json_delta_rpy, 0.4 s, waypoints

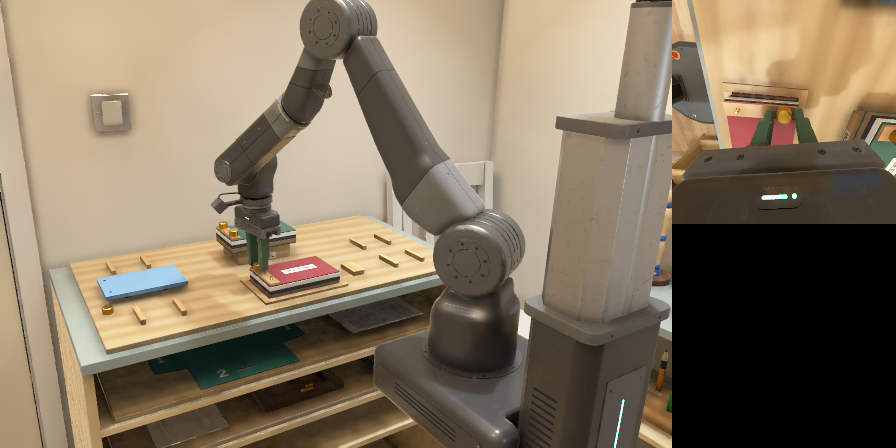R 550 174 67, 0 0 -100, 99 17 0, 30. Base. Camera -579 654 550, 82 -49 -31, -51 -86 1

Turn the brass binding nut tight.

{"arm": {"position": {"x": 0.4, "y": -0.3, "z": 0.3}, "rotation": {"roll": 0.0, "pitch": 0.1, "yaw": 50.6}}, "base": {"forward": 0.4, "left": -0.2, "turn_left": 0.0}}
